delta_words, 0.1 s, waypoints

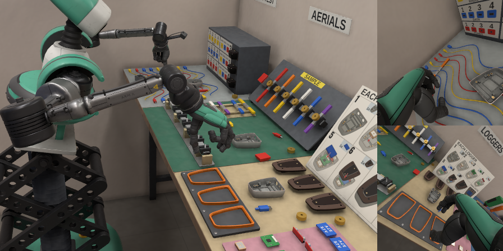R 70 498 940, 0 100 0, 95 0 30, 51, tips 16 14 124, 24 79 125, 6 80 125, -10 40 66, -21 39 60. L -86 587 1886, 7 100 1, 8 0 -100, 13, tips 17 -27 107, 17 -67 108, 6 -44 74, -10 -40 66, -22 -39 60. Base. Camera 670, 1 42 91, 100 -4 0

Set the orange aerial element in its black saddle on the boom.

R right 0 tipnear 1 close 1t500501500i499500500m500500500l500500500 L left 23 down 15 away 73 tipnear 1 ccw 14 tipleft 3 open 1t500500500i500500500m500500500r500500499l501500499 B500500500
